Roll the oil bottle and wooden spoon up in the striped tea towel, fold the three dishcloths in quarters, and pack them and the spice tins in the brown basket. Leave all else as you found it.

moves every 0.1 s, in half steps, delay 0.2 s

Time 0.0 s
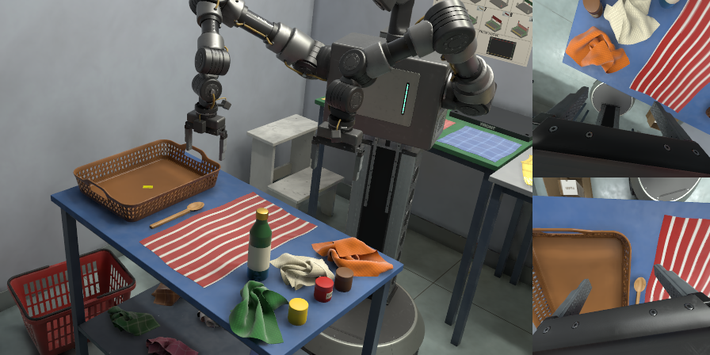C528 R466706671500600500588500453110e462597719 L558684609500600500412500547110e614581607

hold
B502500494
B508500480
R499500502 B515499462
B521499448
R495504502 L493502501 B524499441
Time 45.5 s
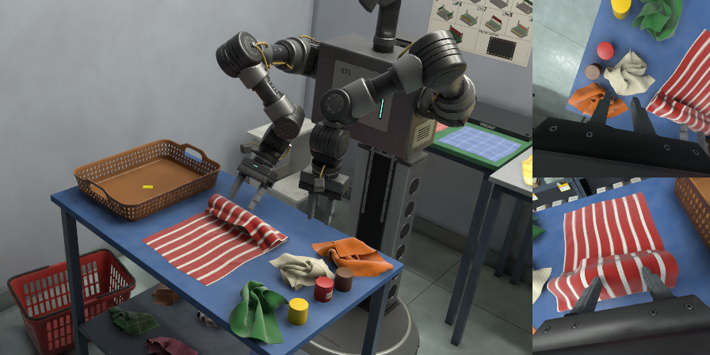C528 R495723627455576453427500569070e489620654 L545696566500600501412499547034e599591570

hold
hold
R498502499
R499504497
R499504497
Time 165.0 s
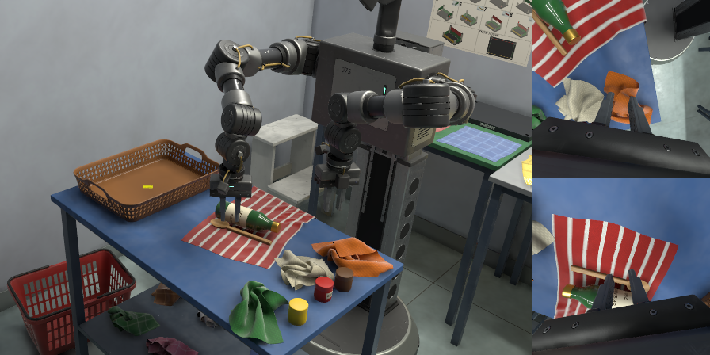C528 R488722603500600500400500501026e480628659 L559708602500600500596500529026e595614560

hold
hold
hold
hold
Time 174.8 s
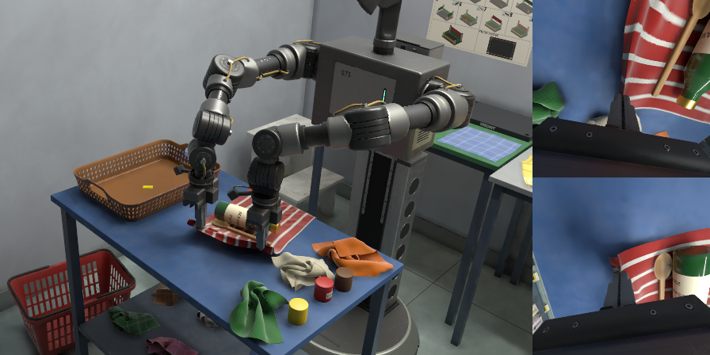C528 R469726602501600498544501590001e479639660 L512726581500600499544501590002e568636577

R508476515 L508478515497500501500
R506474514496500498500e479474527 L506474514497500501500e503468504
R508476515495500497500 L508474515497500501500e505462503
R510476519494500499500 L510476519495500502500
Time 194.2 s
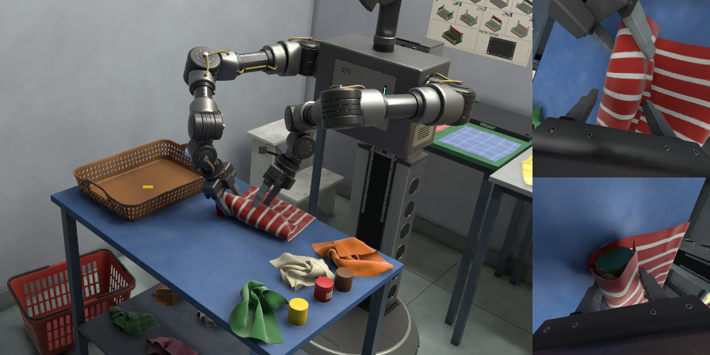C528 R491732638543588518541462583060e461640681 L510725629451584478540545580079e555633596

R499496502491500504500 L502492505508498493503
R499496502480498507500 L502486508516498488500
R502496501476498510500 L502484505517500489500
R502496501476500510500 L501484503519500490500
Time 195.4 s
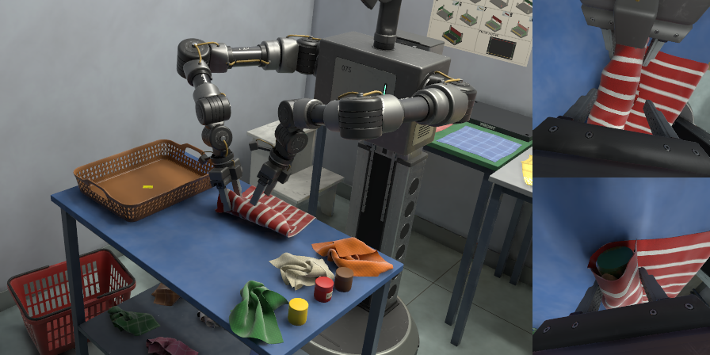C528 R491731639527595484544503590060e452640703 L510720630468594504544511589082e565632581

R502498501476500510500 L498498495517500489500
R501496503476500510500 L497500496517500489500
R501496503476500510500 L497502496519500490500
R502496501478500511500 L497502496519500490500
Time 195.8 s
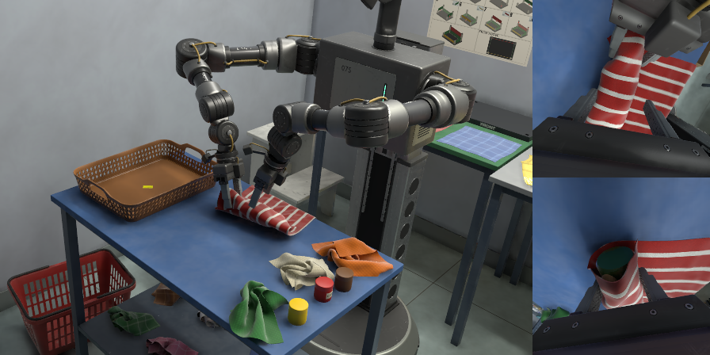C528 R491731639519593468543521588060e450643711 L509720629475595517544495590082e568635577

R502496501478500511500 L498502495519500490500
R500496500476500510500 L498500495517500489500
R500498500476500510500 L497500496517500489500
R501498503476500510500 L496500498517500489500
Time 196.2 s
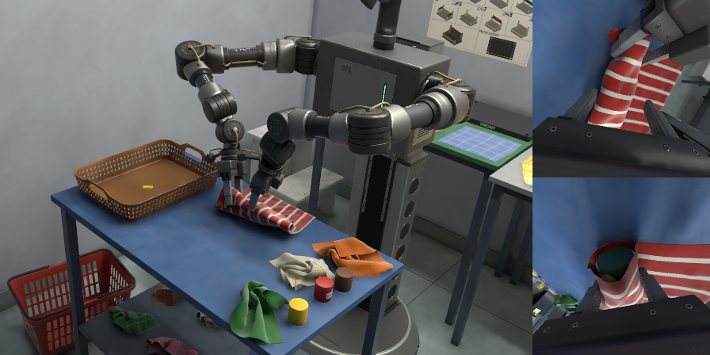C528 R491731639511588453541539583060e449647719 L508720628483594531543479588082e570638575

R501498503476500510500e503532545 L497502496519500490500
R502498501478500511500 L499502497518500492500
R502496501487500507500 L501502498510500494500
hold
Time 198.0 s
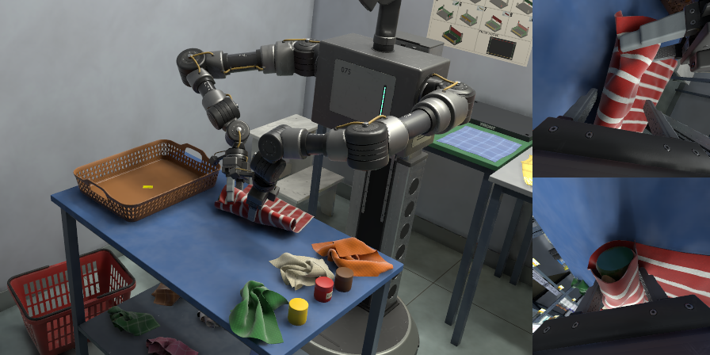C528 R491730639502575434535561571060e450657732 L509727630493588547540459582082e570647575

L503514506
hold
hold
hold
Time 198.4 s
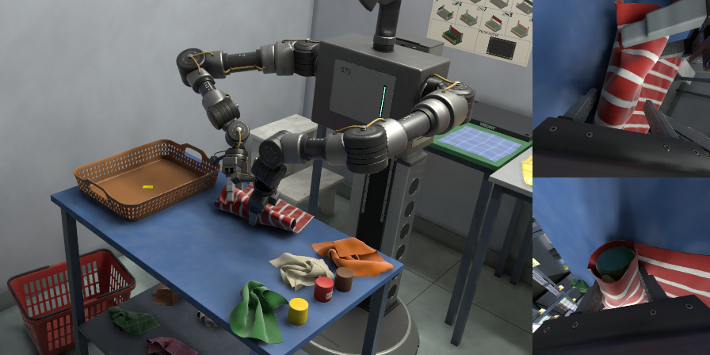C528 R491730639502575434535561571060e450657732 L510731631493588547540459582082e569650576

L500498500500500500460
L500498500500500500460
L500498500500500500460
L502500501500500500460
L502500501502500501490
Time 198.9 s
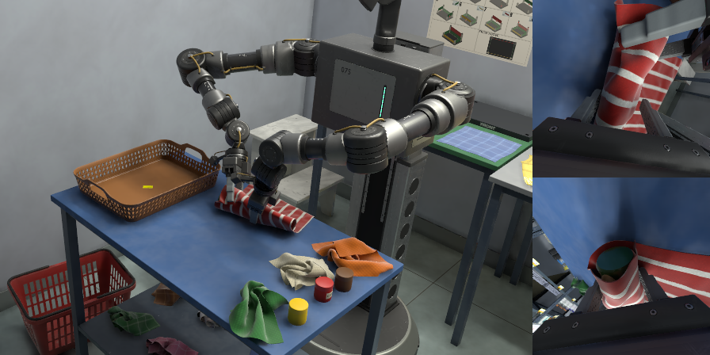C528 R491731640503575434535561571060e450657732 L510731631493588547540459582061e569650576

L502498501502500501490
L502498501500500500490
hold
hold
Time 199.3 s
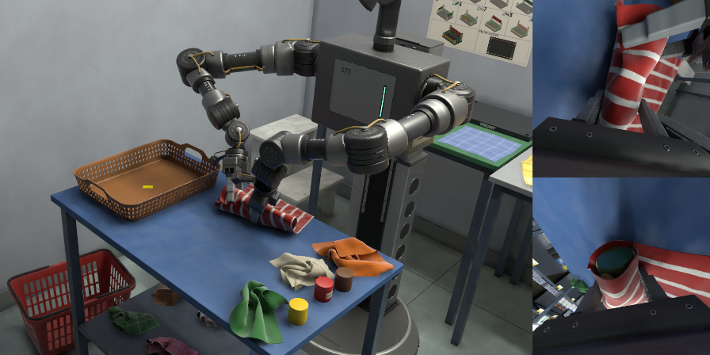C528 R491730639503576435534561572060e450656732 L510731631492588547540459582059e570650575

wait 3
R499498497497502501510
R498498495497504501509
R498496495
R503494499
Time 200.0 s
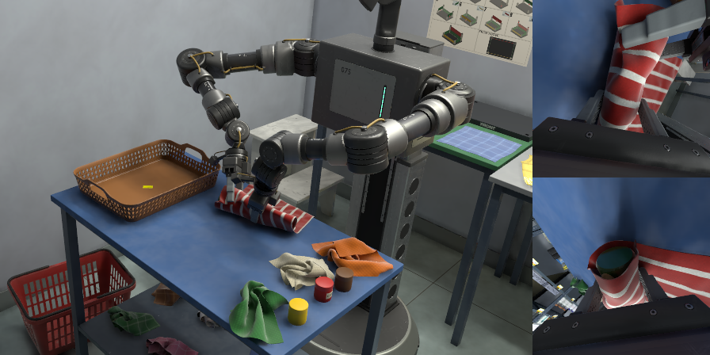C528 R491731639502575434534561571060e450657732 L510731631492588547540460582059e570650575

R504488505506500497500
R506482510516500491500
R508476511523500487500
R506476510527500487500
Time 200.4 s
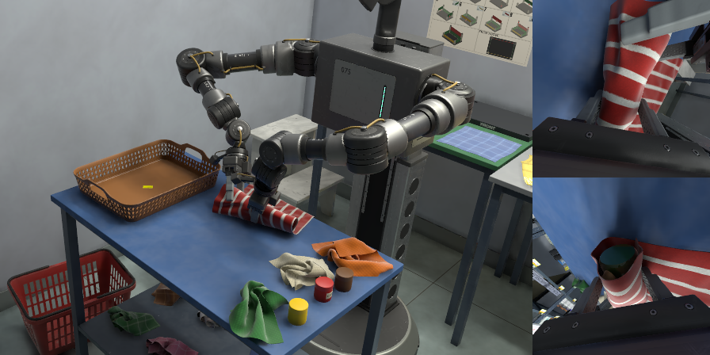C528 R491729639502576435536560571069e450655731 L510731631493588547540459582059e570650576

R502484508520500493500
L500498500
hold
hold
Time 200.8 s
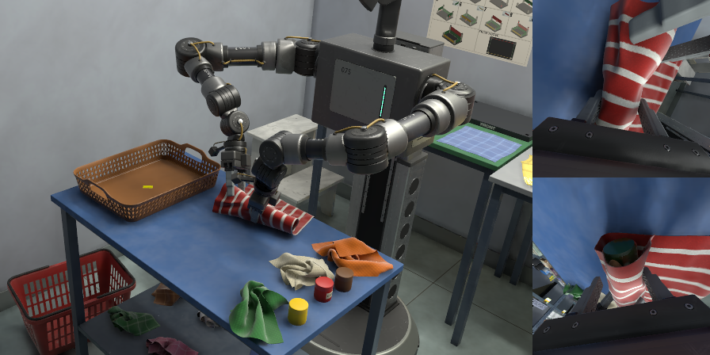C528 R492725641509585448540545580069e449645724 L510731631493588547540459582059e569650576

R504494505509500496517 L500496500492500507500
R506488506517498493500 L500496500482500513500
R504484505520498493500 L499496497477500513500
R502484501520500493500 L499496497478500511500
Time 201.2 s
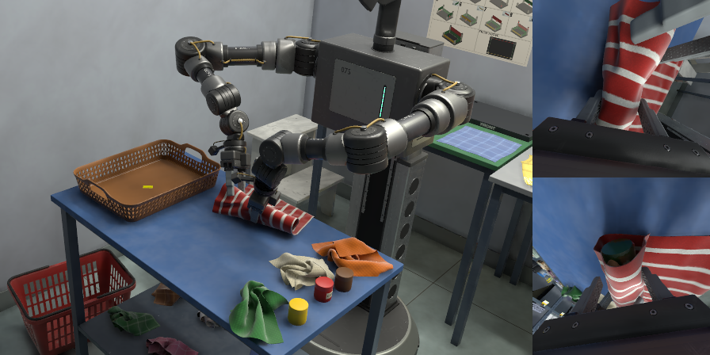C528 R492724642510586450541542581074e449644722 L510731631491589545541462583059e570649575

R498484499518500492500 L499496497476500510500
R499484497518500492500e506464467 L499498497475500512500
R500488496520500493500e508472464 L499498497477500513500
R499494493520500493500e508482464 L501498498477500513500e486480517
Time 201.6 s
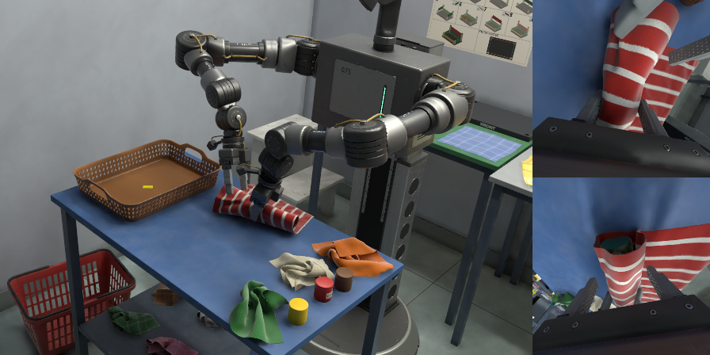C528 R493721642516592463542528586086e450637716 L509731631483594529543481588059e568646577

R499500493518500492500 L501498498478500511500
R498498492518500492500 L499496497476500510500
R498502495518500492500 L499500497478500511500
R498498492518500492500 L499498497477500513500
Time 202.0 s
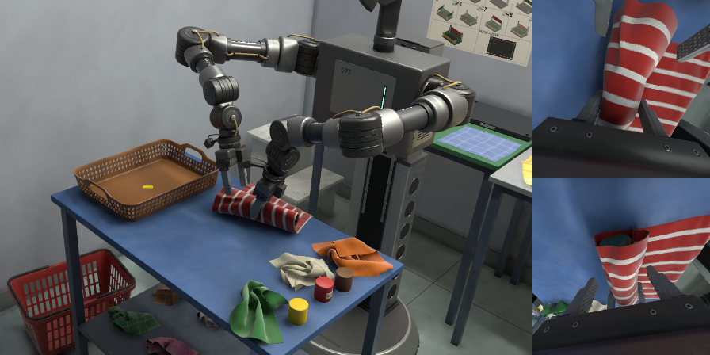C528 R492719640521595476544513589086e451632709 L509731631475596512544500590059e565642580

R497498494520500493500 L499498497475500512500
R498498492520500493500 L500498500476500510500
R498500492517500493500 L501498498478500511500
R497500494518500492500 L499498497477500513500
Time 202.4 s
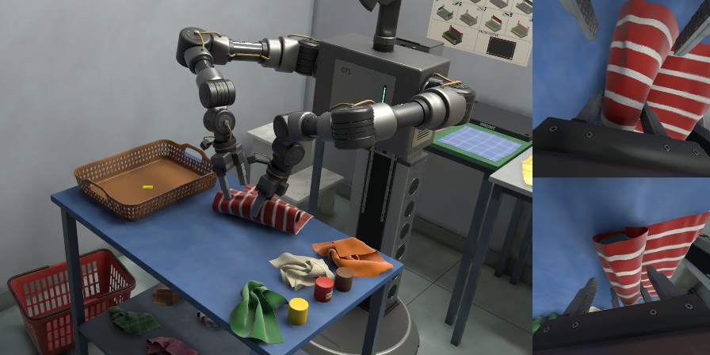C528 R492719639527596490544497590086e453631701 L509731630466594496544520588059e561640586

R498500492518500492500 L499498497475498512500
R499502493518500492500 L501498498476498510500
R499502493518500492500 L499498497476500510500
R497500494519500494500 L499498497476500510500
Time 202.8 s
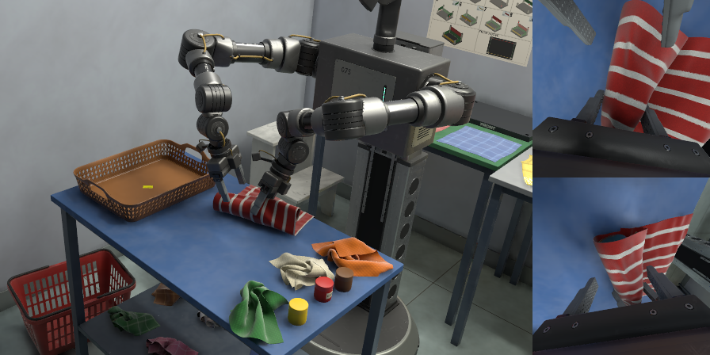C528 R491719638533594503543482588086e456631693 L509731630459589480541538583060e555638594

R497502494519500494500 L499498497477500513500
R498502492517500493500 L499498497478500511500e481524544
R500500496510500494500 L500498500486500506500
hold
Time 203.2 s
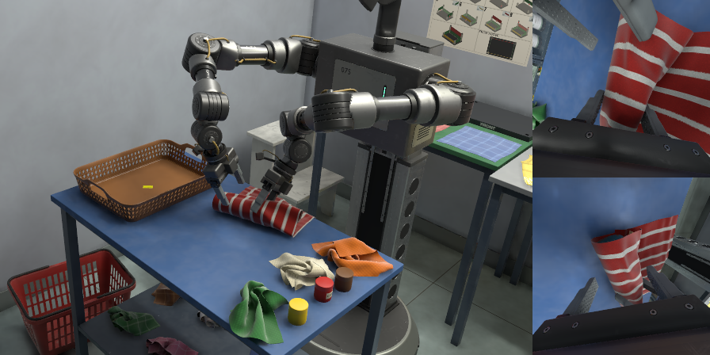C528 R490720636539591516542468585086e461631683 L508731629451580465537555575059e550639605

hold
R500500500
hold
hold
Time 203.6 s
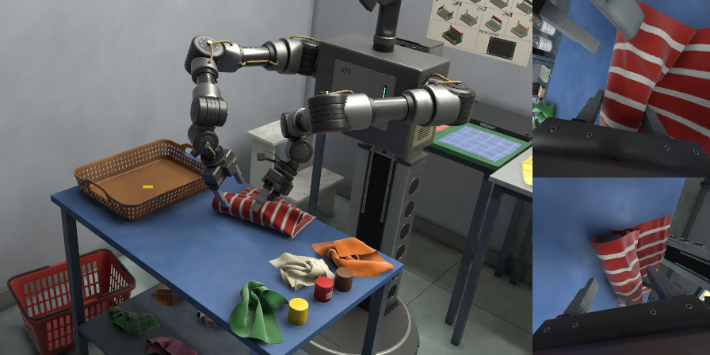C528 R490720636541589520541463583086e463631679 L508730629450577460536560571059e549642609

R503510504
R504520509
R506526510502500501500
R506524510
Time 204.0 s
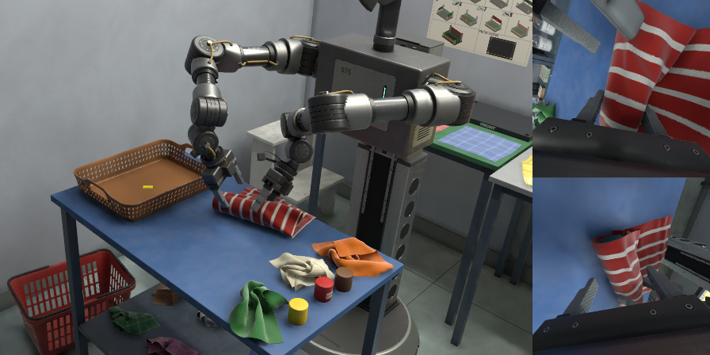C528 R490721636541589520541463583086e463632679 L508731629450577460536560572059e549642609

R504524509
R504524509
R504524509e499510502
R504522509
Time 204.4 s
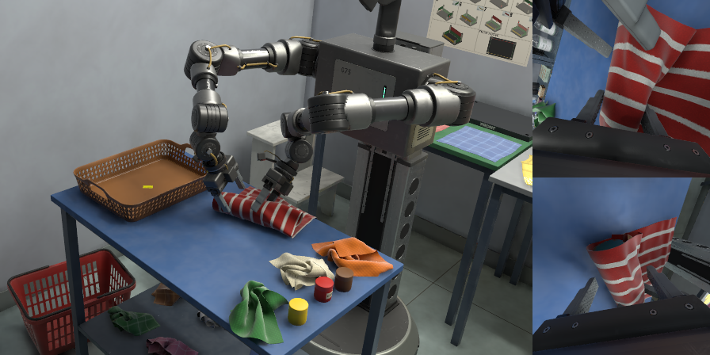C528 R491726638541589520541462583086e462636680 L508731629450577460536560572059e549642609

R503514506500498500500
hold
hold
R500498500500500500460
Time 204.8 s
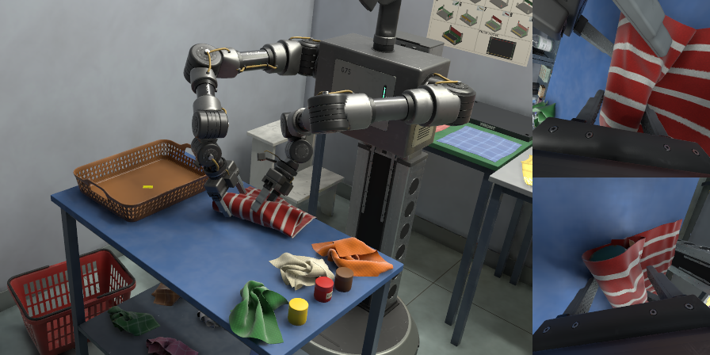C528 R492731640541589521541462583086e462638680 L508731629450577460536560572059e549642609

R500498500500500500460
R500500500499500502460
R502500501500500500460
R504502502500500500490 L499498497
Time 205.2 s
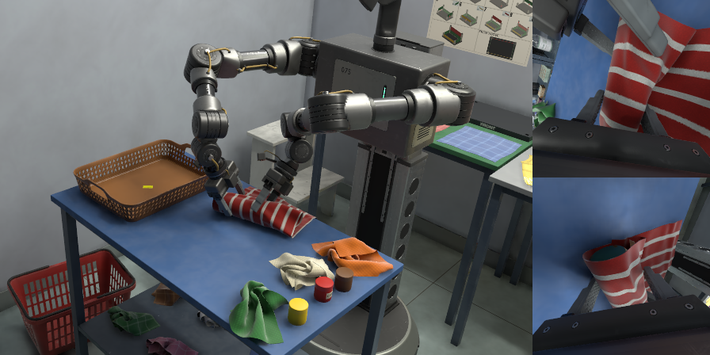C528 R492731639541589521541462583070e462638680 L508731629450577461536560571059e549642609

R504502502500500500490
R502500501500498500490
R503500504500498500490
hold
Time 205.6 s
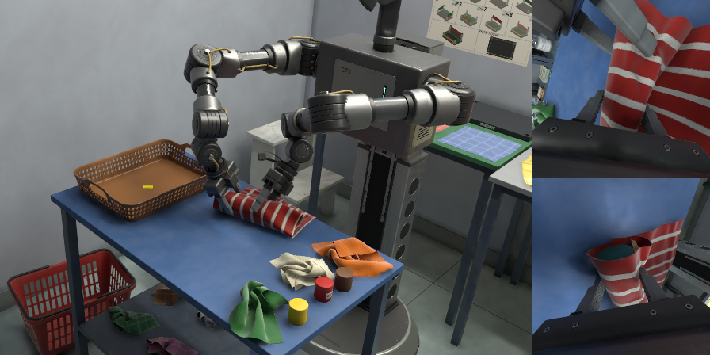C528 R492731639540589520542463583059e462638680 L509731629450577461536560571059e549642609

hold
hold
hold
hold
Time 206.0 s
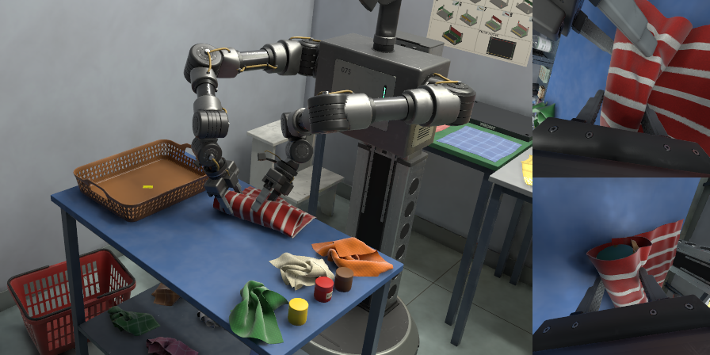C528 R492731639540590520542463583059e462638680 L509731630450577461536560571059e549642609

hold
hold
hold
hold
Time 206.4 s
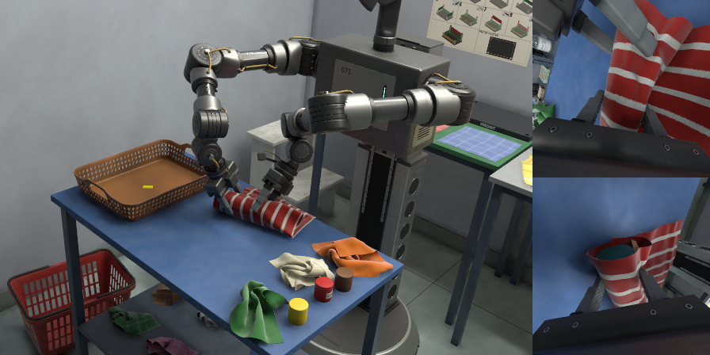C528 R492731639540590520542463583059e462638680 L509731630450577461536560571059e549642609

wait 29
L499496493501496503510
L499496490500496504509
L498494492
L499492497502498501500
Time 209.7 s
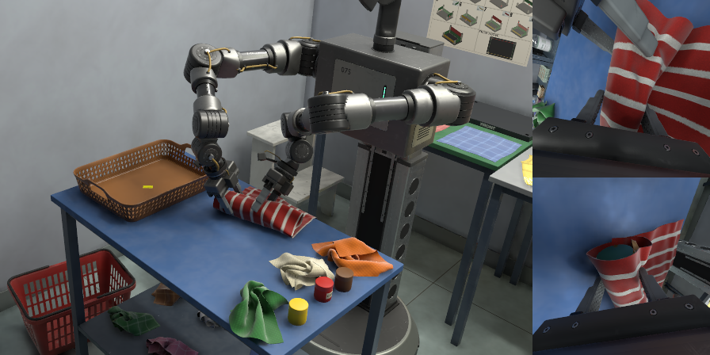C528 R492731639540590520542463583059e462638680 L509731629450577461536560572061e549642609

L501488503509498496500e503478486
L503482506517498493500e510462473
L506476510524500490500e519460456
L506472510525500488500
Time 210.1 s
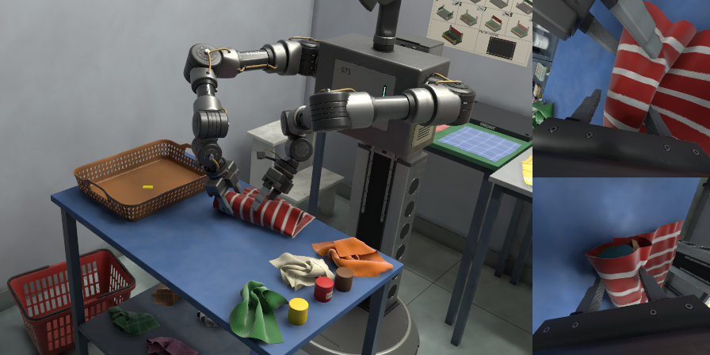C528 R492731639540589520542463583059e462638680 L509729629451579464536556575069e550640607

L503480506518500492500
hold
hold
hold
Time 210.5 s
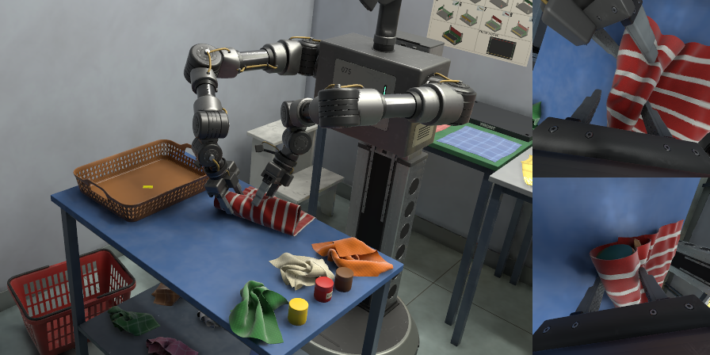C528 R492731639540589521541462583059e462638680 L510725631457587475539542582068e553633599

R501496498490500501500 L503492504507502495516
R501496498478500507500 L505486507515502490500
R500496500475500509500 L502484505517502489500
R500496500476500510500 L498482504516500491500
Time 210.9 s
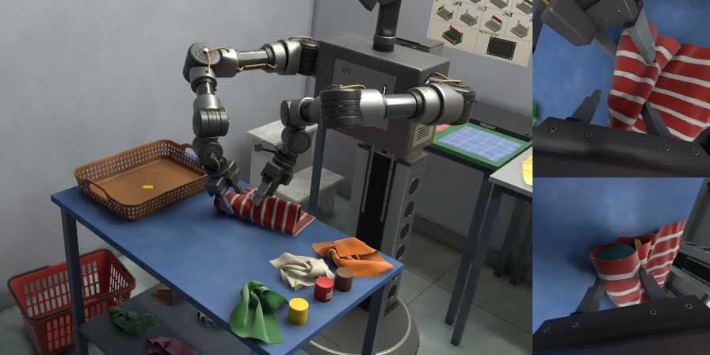C528 R492731639538591516542467585059e461638682 L510724631459589479541538583068e554633597

R499496497476502510500 L498480499518500492500
R499496497475502512500 L499482497519500490500
R499496497475500512500 L498488495519500490500
R499494497476500510500 L497494494519500490500
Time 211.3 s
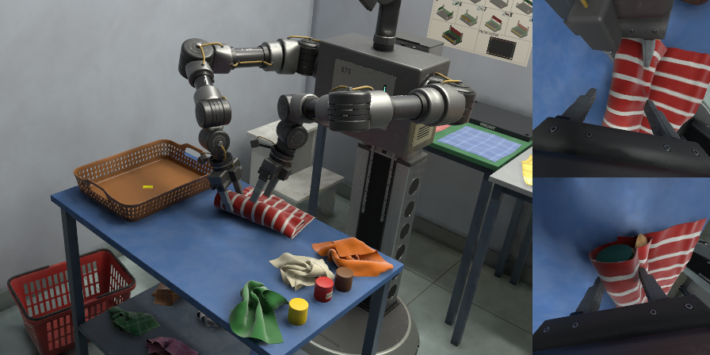C528 R492730639531595499544487589059e456637693 L510720632465593491543524587084e559631589

R500496500478500511500 L497498494519500490500
R500494500478500511500 L497498494519500490500
R499494497476500510500 L497498494516500491500
R499494497476500510500 L497498494516500491500
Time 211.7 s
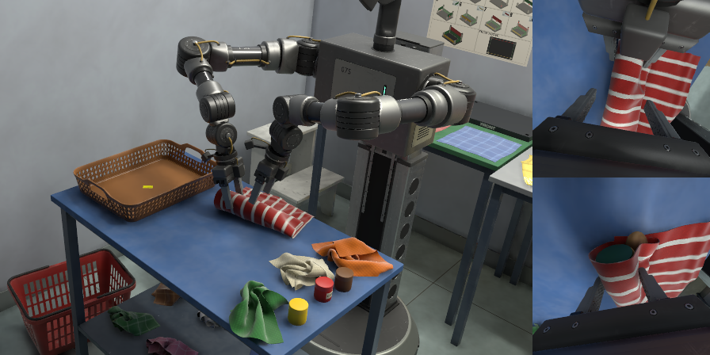C528 R492730639522596482544506590059e453638701 L509719631473596505544508589084e563633583

R500496500475500512500e491506534 L496498495519500490500
R500496500475502512500 L497498494519500490500
R500496500476502510500 L498498492519498490500
R501494498476500510500 L498498495518500492500
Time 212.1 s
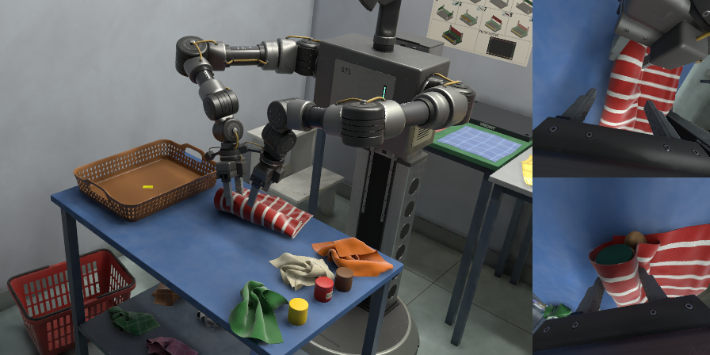C528 R492729638514593465543526587059e451640709 L508718629480596518545493589084e566635579

R500496500478500511500 L496500495518500492500
R499496497475500512500 L497500494517500489500
R499496497476500510500 L497500494517500489500
R499496497476500510500 L497500494518500492500
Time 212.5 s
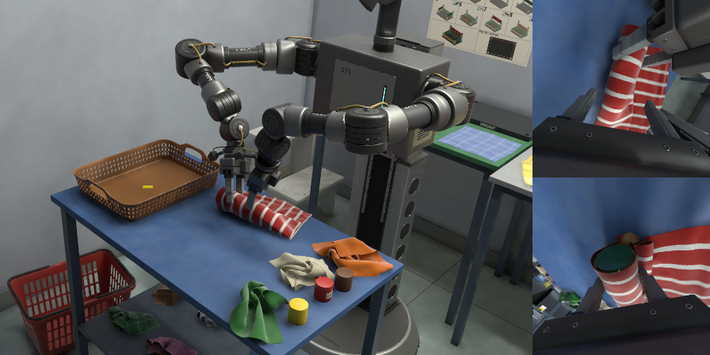C528 R492729638506586449540544580059e449645717 L507718628487594531543477587084e568638577

R500496500478500511500 L497500494518500492500
R501494498478500511500 L497500494516500491500
R501496494496500500500 L503500499497500501500
L504500502490500506500
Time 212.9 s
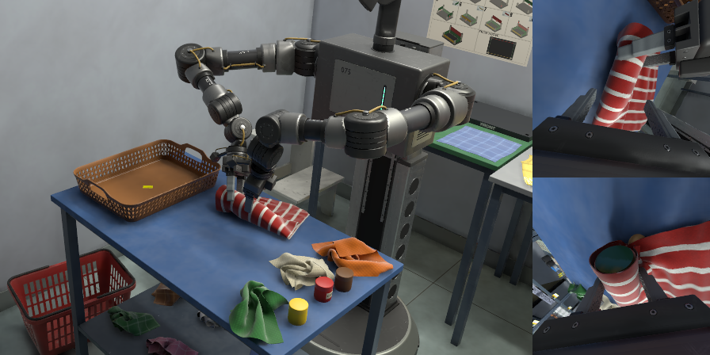C528 R491728638502580440537556574059e449650724 L506718627494590543541463583084e568641577

R502496501500500500500
hold
L500500500
hold
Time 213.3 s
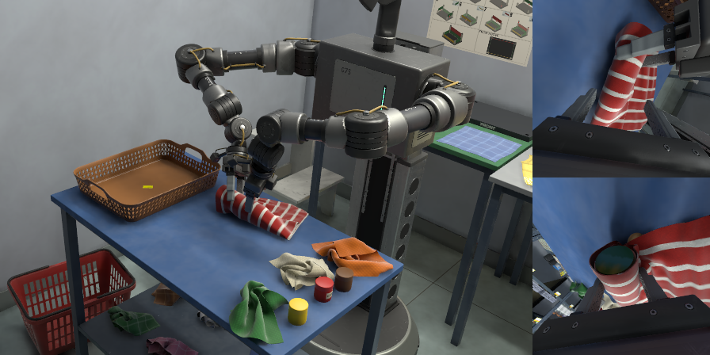C528 R492728638502579439538556574059e449651725 L506718627492591540542466584084e568641576

hold
hold
hold
hold
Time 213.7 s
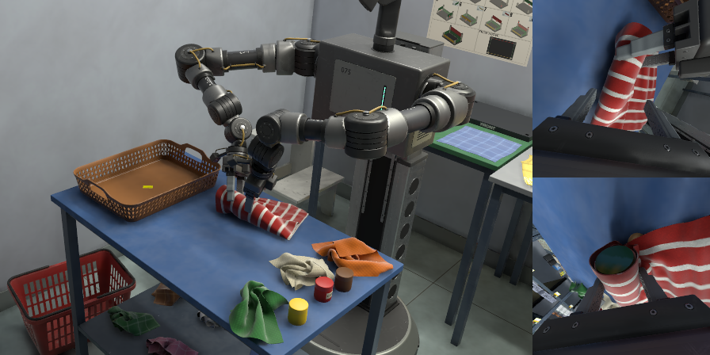C528 R492728638502579439538556574059e449651724 L506718627492591541542466584084e568641576

hold
R495490493 L498486492
R492484482 L492472482497500501500
R488484471 L486472467488500505500
R484490466 L481482460478500511500
R481492463497502501500 L478488456473500513500
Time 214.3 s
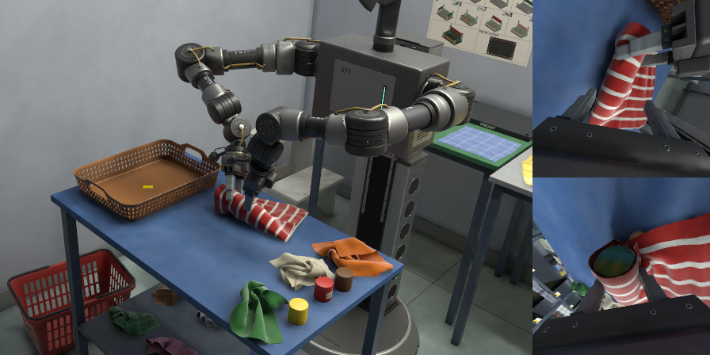C528 R490727636502579439538556574059e449649723 L505715625492591540542467585084e568638576

R481494463 L480488457473500513500
R481494463 L479488455472500514500
R483492464 L480488457473500513500
R492494477 L489492474485500508500
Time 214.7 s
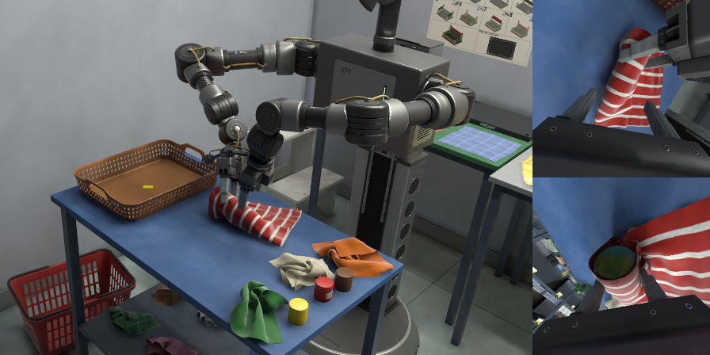C528 R487726628501579439538556574059e450649718 L501712616484596523544486589084e568632577

R497496494 L498496492494500503500
hold
hold
hold
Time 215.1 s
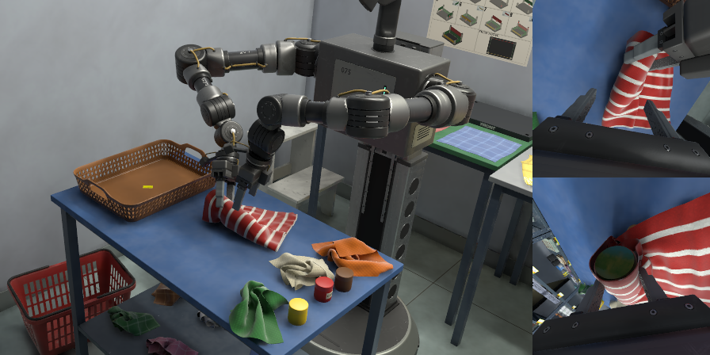C528 R484725623501579439538556574059e450648715 L498710610478597511544500590084e568629578

hold
R503500499509498496500
R502502501519498490500
R499504502524500490500e506464460
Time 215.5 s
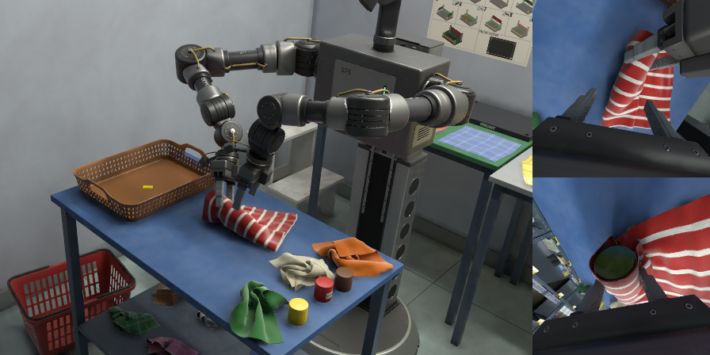C528 R484725623502580439538555574059e450648715 L498710610478597510544500590084e568629578

R499504502524500490500
R501504503525498491500
R501502503525498491500
R502502501524498490500
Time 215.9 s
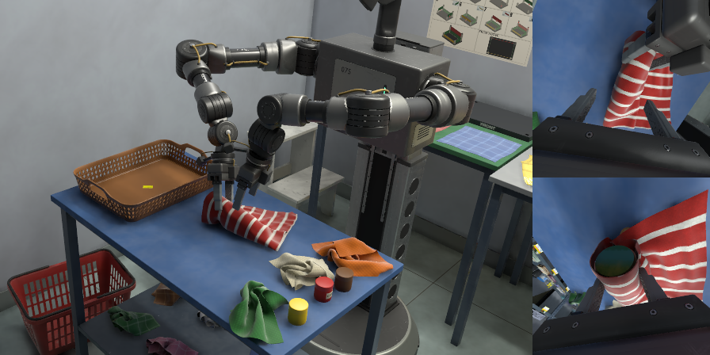C528 R484726623509588454542539582059e451643708 L498710610478597511544500590084e568629578

R500502500521500491500
R501502503514500496500
hold
hold
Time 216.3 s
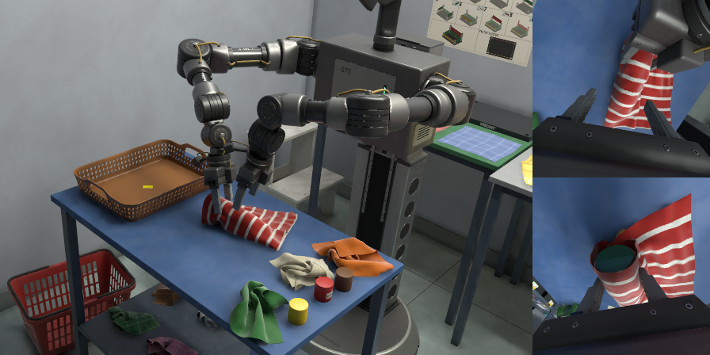C528 R484727623516594469543522588059e453639699 L498710610478597511544500590084e568629578

R500498500
hold
R500500500
R500504500
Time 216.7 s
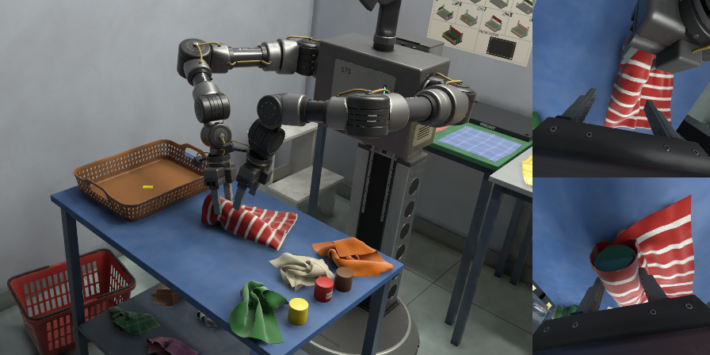C528 R484727624516594470543521588059e454639698 L498710610478597511544500590084e568629578

R500506500
R502506501
R502506501501500498500
R502506501
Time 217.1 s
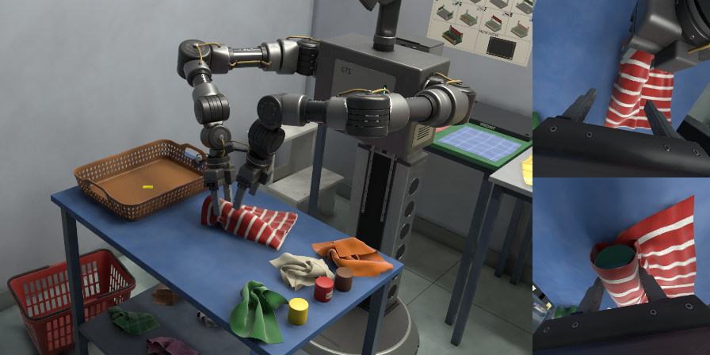C528 R484728624516594470543521588059e454640698 L498710610478597511544500590084e568629578

R502504501
R500504500
R500506500
R501506503
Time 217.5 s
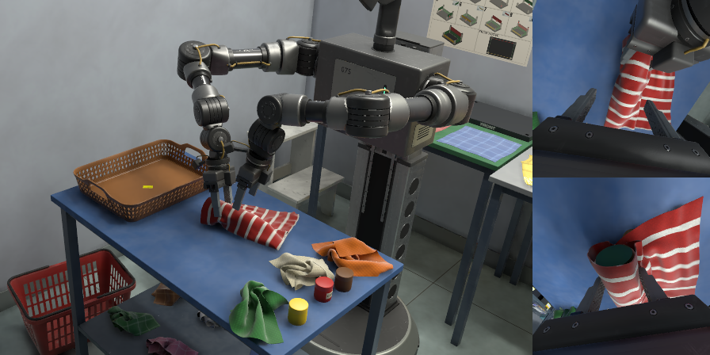C528 R484730624516594470543521588059e454641698 L498710610478597511544500590084e568629578

R500496500
R500496500
hold
hold
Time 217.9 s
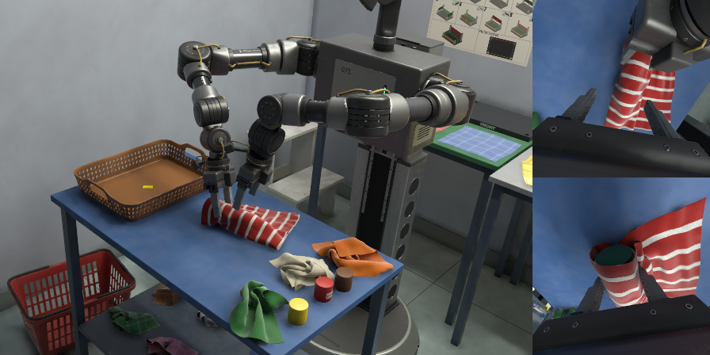C528 R484730624516594470543520588059e454641698 L498710610478597511544500590084e568629578

hold
hold
R505498498 L506500497
R512498495 L512500495
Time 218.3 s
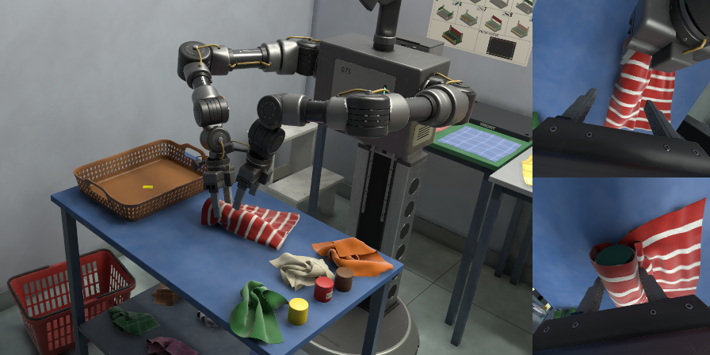C528 R484730624516594470543520588059e454641698 L498710610478597511544500590084e568629578

R515498492 L514500494
R515498492 L515498492
R514500494 L514500494
R514500494 L513500493
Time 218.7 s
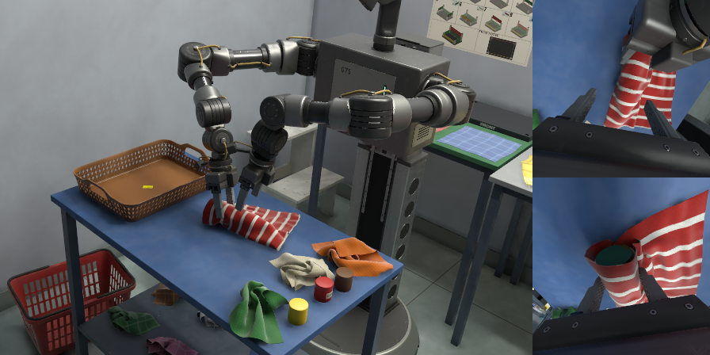C528 R486730622516594470543520588059e454641697 L500710609478597511544500590084e569629576

R514500494 L513500493
R514500494 L514500494
R515500492 L514500494
R514500494 L513500493
